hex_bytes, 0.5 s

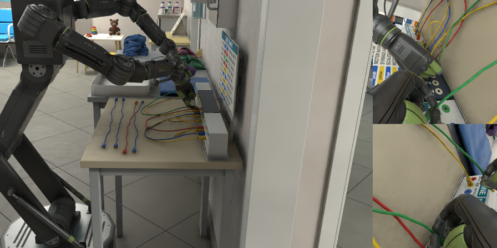R 33 562 1743, 46 87 -17, -5 21 98, 0, tips 17 36 107, 19 54 109, 7 43 68, -10 42 59, -22 40 54. L 20 504 1879, 55 83 3, -4 0 100, 0, tips 18 -38 107, 19 -55 108, 6 -44 67, -10 -41 60, -21 -40 54. Base. Camera 597, 1 34 94, 100 -3 0

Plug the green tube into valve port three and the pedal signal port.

7857FA83B800800800FFF8008008008008008008008008008008008008008008008048007FE800800800FFF800800800800800800800800800800800800800800800800800800
